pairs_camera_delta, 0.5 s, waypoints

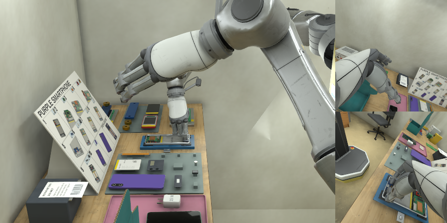R 67 90 1481, 17 86 47, -7 49 -87, 4, tips 17 36 123, 19 66 124, 7 47 80, -10 43 71. L -30 -64 749, -31 33 89, 88 -24 40, 104, tips 9 10 133, 25 -112 135, 7 -113 135, -11 -113 131. Base. Camera 653, -4 -93 -36

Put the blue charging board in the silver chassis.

R: position x=+1 y=+8 z=+2 grip=-1 thumb thumb_x=+0 thumb_y=+1 thumb_z=+0 index index_x=+0 index_y=+0 index_z=+0 middle middle_x=+0 middle_y=+0 middle_z=+0 ring ring_x=+0 ring_y=+0 ring_z=+0 | L: position x=+0 y=+0 z=+0 rotation rx=+0.0 ry=+0.0 rz=-0.1 | base forward=+0 left=+0 turn_left=+0.0
